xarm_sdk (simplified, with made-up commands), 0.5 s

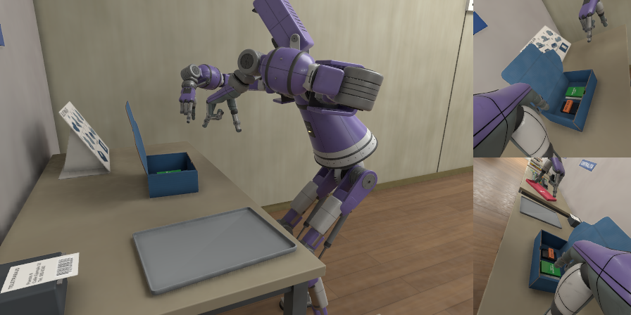R 501 -216 1004, 2 5 -100, 33 94 5, 70, tips 15 -11 123, 16 104 124, 6 44 79, -10 40 66. L 459 198 1044, 4 -3 -100, -77 64 -5, 72, tips 15 13 123, 15 -106 124, 6 -44 74, -10 -40 66. Base. Camera 674 1148 1230, -26 -92 -29, -96 27 -1
right.set_servo_cartesian([500.6, -215.6, 1003.8, 177.1, 0.2, 160.6])
right.set_gripper_position(619)
right.move_thumb(15.2, -10.9, 123.4)
right.move_index(16.0, 104.2, 124.3)
right.move_middle(6.0, 43.9, 78.9)
right.move_ring(-10.0, 40.3, 65.8)
left.set_servo_cartesian([459.4, 197.8, 1043.6, -177.2, -0.1, -129.9])
left.set_gripper_position(639)
left.move_thumb(14.7, 12.5, 122.9)
left.move_index(15.0, -105.7, 123.7)
left.move_middle(6.1, -43.6, 74.3)
left.move_ring(-10.1, -40.3, 66.1)
base.move(0.0, 0.0, 0.0)

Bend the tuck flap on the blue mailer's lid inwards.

right.set_servo_cartesian([514.1, -208.1, 991.2, 176.5, 1.6, 163.3])
right.set_gripper_position(468)
right.move_thumb(15.0, 2.9, 124.3)
right.move_index(15.3, 93.6, 125.1)
right.move_middle(6.1, 43.6, 74.6)
right.move_ring(-10.2, 40.1, 65.5)
left.set_servo_cartesian([494.6, 173.7, 1061.4, -175.7, 0.3, -125.6])
left.set_gripper_position(498)
left.move_thumb(14.8, 0.9, 124.1)
left.move_index(15.0, -94.0, 124.9)
left.move_middle(6.1, -43.5, 74.1)
left.move_ring(-10.2, -40.3, 65.7)
base.move(0.1, 0.1, 0.0)
